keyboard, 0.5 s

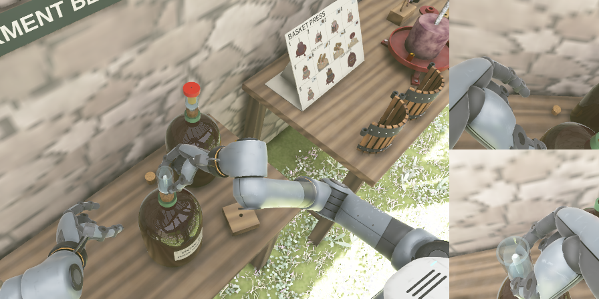R -90 743 426, -60 73 -34, -35 14 93, 15, tips 13 25 123, 26 69 124, 6 45 65, -13 42 58. L -223 766 339, 50 69 53, 81 -14 -58, 41, tips 16 -7 124, 27 -85 125, 6 -44 75, -13 -40 67. Camera 1104, 4 82 57, 100 -5 0

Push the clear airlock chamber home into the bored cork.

R> d1 f22 x15 thumb 0 1 0 index 0 -2 -3 middle 0 0 -1 ring 0 0 -2 L> x1
